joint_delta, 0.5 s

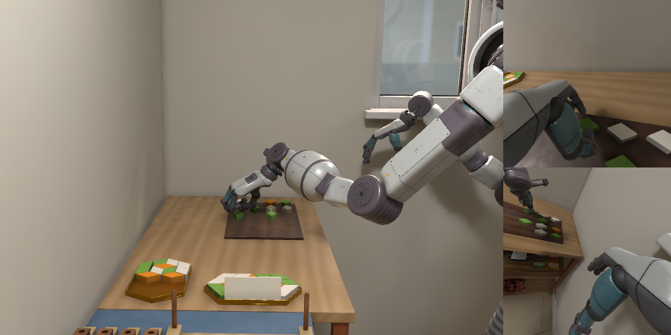R joints 15 26 6 132 25 -98 13, 528 -315 1003, 0 -1 -100, 100 0 0, 119, tips 21 -14 152, 30 130 154, 6 130 155. L joints 48 8 -32 71 -12 -80 98, 877 133 854, 34 -18 -92, -44 -90 1, 19, tips 24 -31 133, 25 -86 136, 9 -54 93. Torso joints 553. Base. Camera -196 1636 1384, 55 -81 -20, -83 -56 1

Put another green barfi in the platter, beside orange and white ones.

Rt500500500 L497499502487503518500491t500495500i502508500m500500500
